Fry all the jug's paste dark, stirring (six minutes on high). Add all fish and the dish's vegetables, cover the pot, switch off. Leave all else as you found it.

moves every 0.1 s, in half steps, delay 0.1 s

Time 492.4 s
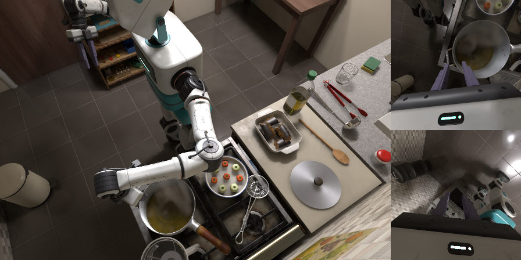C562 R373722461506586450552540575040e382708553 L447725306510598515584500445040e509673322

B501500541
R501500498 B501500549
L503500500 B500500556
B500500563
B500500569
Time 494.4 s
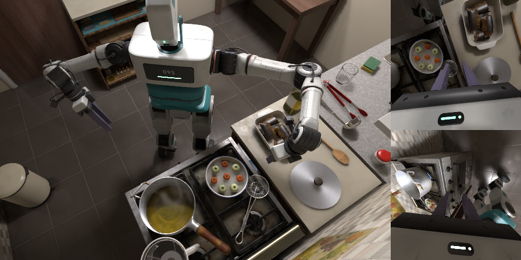C562 R409723375543586474473540588040e341708440 L577726340494598516594500533040e602673400

R498500502 L498500498
L498500498
hold
hold
hold
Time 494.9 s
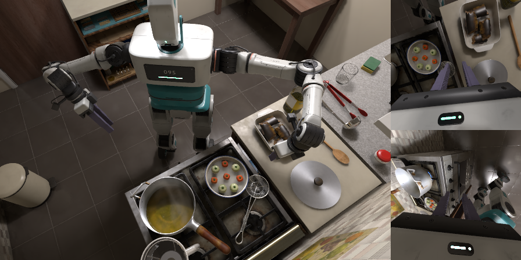C562 R410723374544586475471540587040e341708438 L579725342494598516594500535040e603673401

E508500
E532500
E563500
E587500
E593500
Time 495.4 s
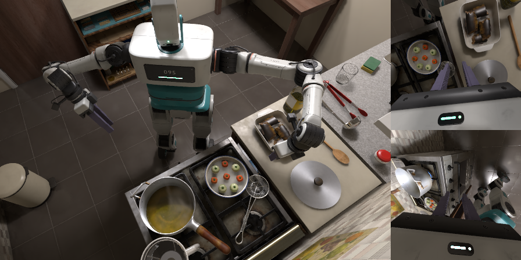C562 R410723374544586475471540587040e341708438 L579726342494598516594500535040e603673401

E578500
hold
hold
hold
hold
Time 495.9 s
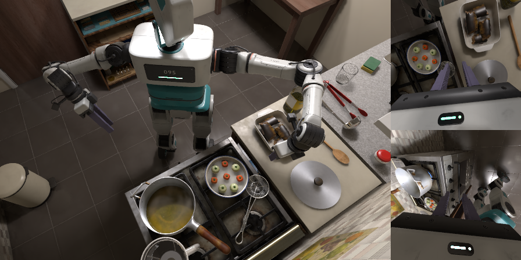C562 R410723374544586475471540587040e341708438 L579726342494598516594500535040e603673401

hold
hold
hold
B500500499
B500500495
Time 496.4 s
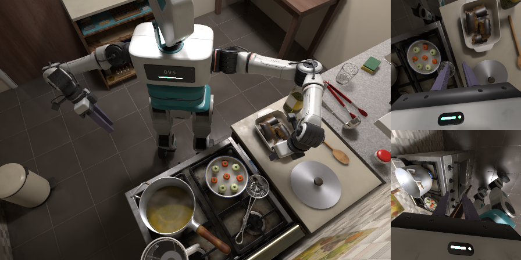C562 R410723374544586475471540587040e341708438 L579726342494598516594500535040e603673401

B500500489
B500500483
B500500476
L498500499 B500500469
R499500502 B500500463
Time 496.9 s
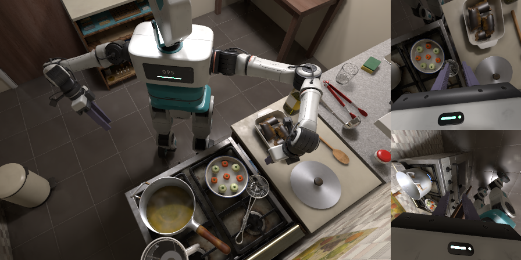C562 R406723378543586473476540588040e340708445 L573726337495598517595500530040e600673395

B500500458
B500500452
L498500499 B500500446
B500500441
B500500437
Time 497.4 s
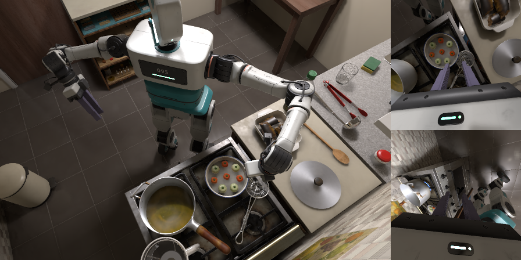C562 R395723389538586467489540591040e340708469 L554726323497598517599500515040e588673375

R498500501 B500500433
B500500429
B500500425
B500500422
B500500420
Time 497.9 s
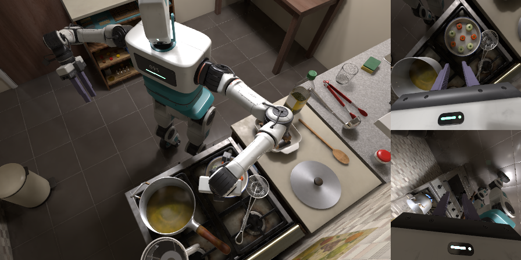C562 R380722415527586457515540590040e349708504 L514726307502598518599500487040e563673348

B500500419
L498500500 B500500418
B500500417
B500500417
B500500417
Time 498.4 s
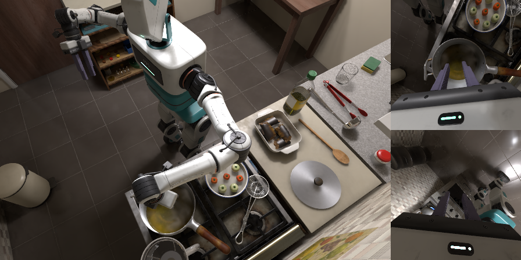C562 R373723447513586451543540581040e371708541 L466726303508598516590500457040e526673327

B500500418
B500500419
B500500422
B500500424
L502500499 B500500427
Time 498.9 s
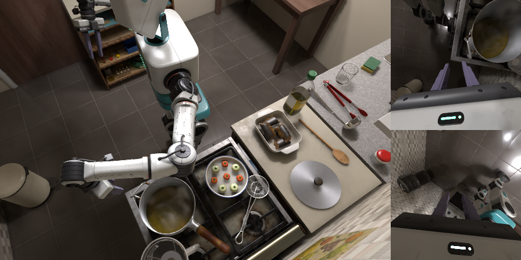C562 R375723477498586449564540566040e403708570 L424726312512598513574500433040e484673318

B500500431
B500500435
B500500439
B500500444
B500500449
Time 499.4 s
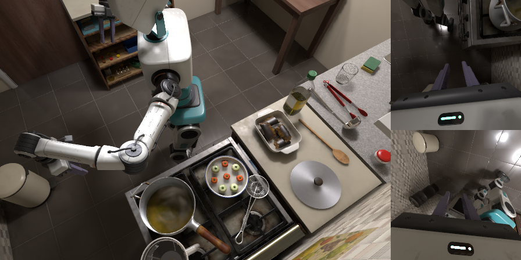C562 R384723503485586452579540547040e435708585 L388726331515598509554500416040e448673321

L501500498 B500500455
B500500461
R499500497 B500500467
B500500473
B500500479
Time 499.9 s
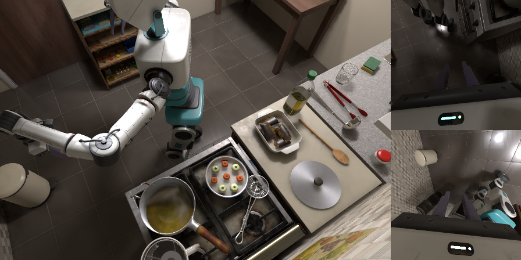C562 R395722520476586455586540531040e457708590 L366726350516598506537500407040e427673327

L501500498 B500500486
B500500493
L501500498 B504500498
B517500500
B532500500
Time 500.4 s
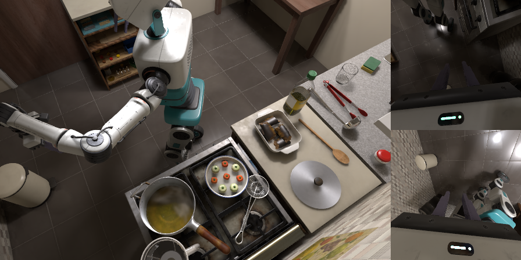C562 R398722523474586457588540527040e463708591 L361725355516598506533500405040e420673330

B541500500
B539500500
B528500500
R505498498
B500500503
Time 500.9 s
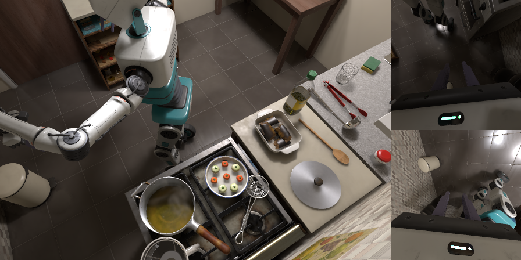C562 R379723526475586457588539527040e444708593 L342726357517598506533500405040e402673332

B497500509
B499500515
B500500521
B500500527
R500500500 L503498499 B500500532
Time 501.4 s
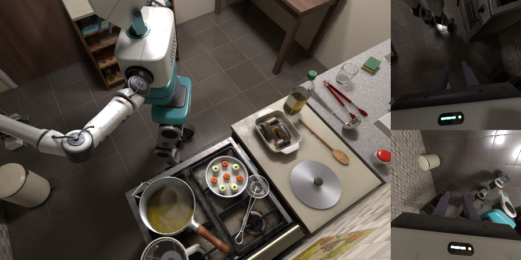C562 R377723522476586456586540531040e439708592 L347726353516598506537500407040e408673330

B501500537
R498500499 L501500498 B501500543
B500500548
B500500553
B500500557
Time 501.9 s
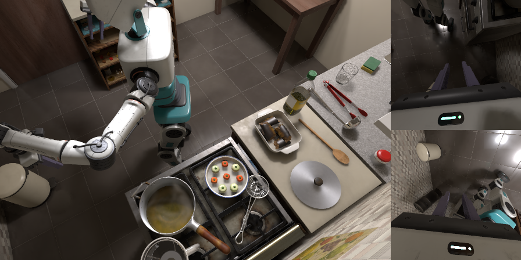C562 R367723509483586452581540544040e418708588 L365725337515598509550500414040e428673323

R498500499 B500500562
B500500566
L501502499 B500500569
B500500572
B500500575
